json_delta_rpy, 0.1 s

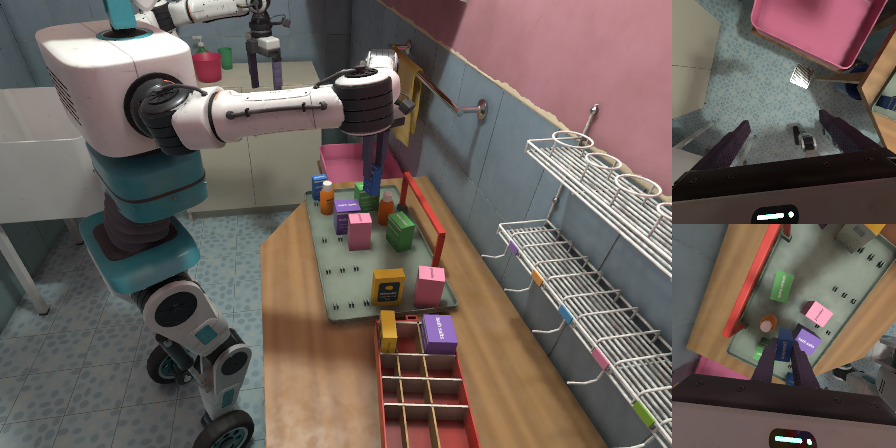R 489 -280 176, 0 0 -100, -99 16 0, 25. L 521 257 226, 0 0 -100, 0 -100 0, 128. Base. Camera -160 -888 687, 52 60 -61, 76 -65 2

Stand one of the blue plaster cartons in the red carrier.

{"right": {"position": {"x": -15.1, "y": -18.4, "z": 0.3}, "rotation": {"roll": 0.0, "pitch": 0.0, "yaw": -1.8}, "grip": 0.17}}
